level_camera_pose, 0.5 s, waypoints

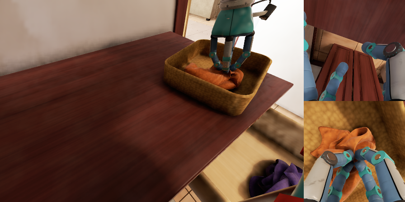R 190 186 307, 15 97 -21, -50 -11 -86, 2, tips 0 -8 123, 9 0 123, 0 8 124, -9 0 124. L -424 81 -28, 0 100 1, 98 0 20, 32, tips 0 23 123, 81 0 119, 0 -23 123, -81 0 119. Base. Head -35 45. Camera 994, 0 71 71, 100 0 0
R547546327515597479450489414002t500500500i500500500m500500500r500500500 L394520243500600501598500520032t500500500i500500500m500500500r500500500 B500500500 E500500

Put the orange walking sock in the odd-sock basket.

R547546327515597479450489414085t500460500i542500500m500543498r458500498
